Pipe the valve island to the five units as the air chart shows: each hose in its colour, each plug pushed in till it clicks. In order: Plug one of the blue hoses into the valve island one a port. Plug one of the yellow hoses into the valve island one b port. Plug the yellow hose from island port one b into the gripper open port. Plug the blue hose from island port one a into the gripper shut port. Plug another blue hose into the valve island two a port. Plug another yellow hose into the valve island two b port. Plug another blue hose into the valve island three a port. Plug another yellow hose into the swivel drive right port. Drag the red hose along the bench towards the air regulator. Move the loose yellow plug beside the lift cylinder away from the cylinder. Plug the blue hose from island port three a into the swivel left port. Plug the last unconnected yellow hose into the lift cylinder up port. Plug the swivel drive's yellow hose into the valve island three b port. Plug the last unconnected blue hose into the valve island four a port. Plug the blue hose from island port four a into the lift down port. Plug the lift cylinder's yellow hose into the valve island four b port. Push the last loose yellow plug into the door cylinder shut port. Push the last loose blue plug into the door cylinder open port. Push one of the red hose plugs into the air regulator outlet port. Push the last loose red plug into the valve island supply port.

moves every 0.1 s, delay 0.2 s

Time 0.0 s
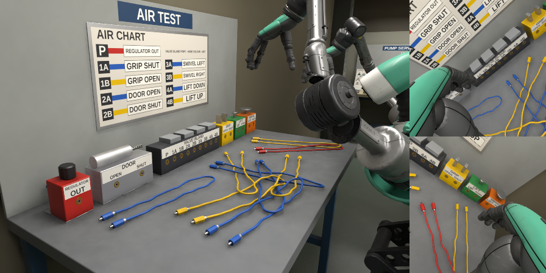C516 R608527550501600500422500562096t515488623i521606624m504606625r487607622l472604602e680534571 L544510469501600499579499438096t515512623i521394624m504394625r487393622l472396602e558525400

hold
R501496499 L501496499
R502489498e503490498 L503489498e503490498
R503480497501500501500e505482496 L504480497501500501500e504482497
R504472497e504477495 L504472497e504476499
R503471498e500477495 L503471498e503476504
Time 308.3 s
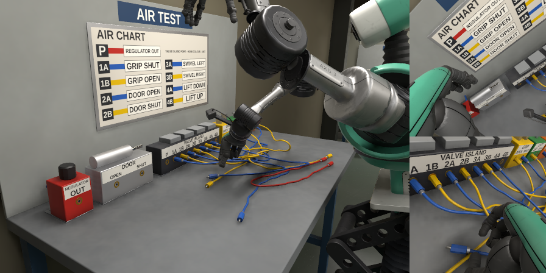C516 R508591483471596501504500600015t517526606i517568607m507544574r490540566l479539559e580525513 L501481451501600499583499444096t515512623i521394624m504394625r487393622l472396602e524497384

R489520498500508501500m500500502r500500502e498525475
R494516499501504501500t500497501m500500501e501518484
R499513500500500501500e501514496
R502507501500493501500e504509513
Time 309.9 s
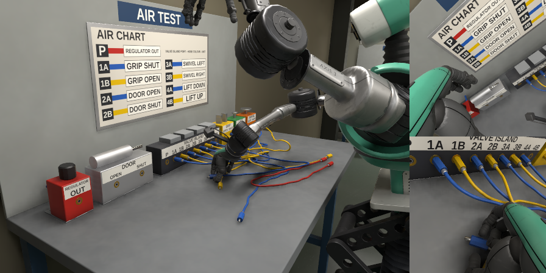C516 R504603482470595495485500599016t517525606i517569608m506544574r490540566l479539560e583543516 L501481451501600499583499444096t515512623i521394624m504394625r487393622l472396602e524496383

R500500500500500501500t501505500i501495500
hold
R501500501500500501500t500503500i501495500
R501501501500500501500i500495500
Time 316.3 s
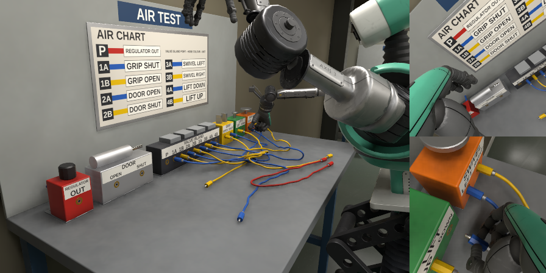C516 R553593604445583493549539578000t520538605i518559607m506545563r490543556l478542551e648537562 L501481451501600499583499444096t515512623i521394624m504394625r487393622l472396602e524496384

hold
hold
R497500502497497496500
R494500504495493492500
R492499505495492491500
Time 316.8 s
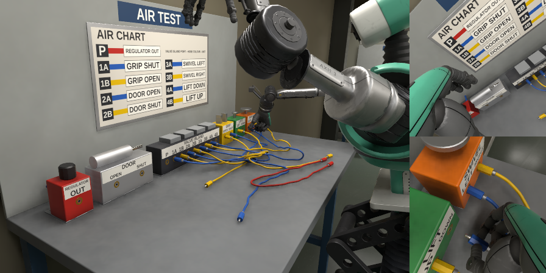C516 R552594604445583493549539578000t520538605i518559607m506545563r490543556l478542551e648537562 L501481451501600499583499444096t515512623i521394624m504394625r487393622l472396602e524496384

R495500504497494493500
R497500502499497496500
R500500500
R501499500500500500500
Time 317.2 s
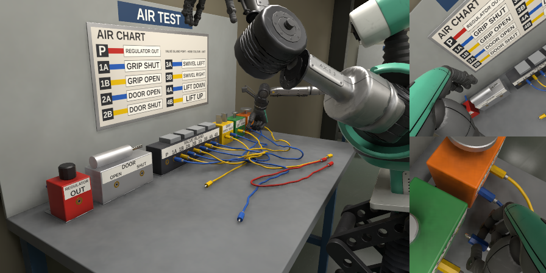C516 R550594605456588482546539580000t520538605i518559607m506545563r490543556l478542551e640537562 L501481451501600499583499444096t515512623i521394624m504394625r487393622l472396602e524496384

Rt500519488i505479485
R499500500
R496501502
R493501504
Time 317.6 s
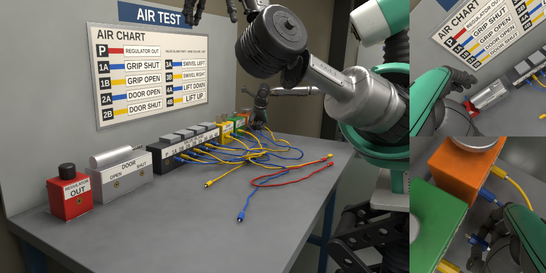C516 R550594605456588482546539580000t519538605i518559607m506545563r490543556l478542551e639537561 L501481451501600499583499444096t515512623i521394624m504394625r487393622l472396602e524496384

R493500504
R495499503
R497499503
R497498503
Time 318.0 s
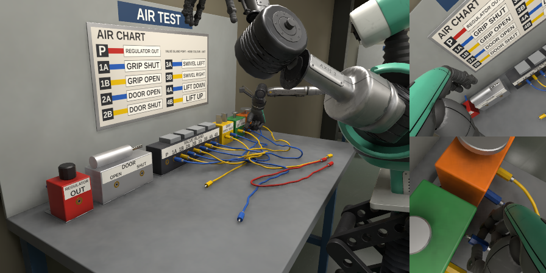C516 R548594607456588482546539580000t519538605i518559607m506545563r490543556l478542551e636537561 L501481451501600499583499444096t515512623i521394624m504394625r487393622l472396602e524496384

hold
hold
hold
hold
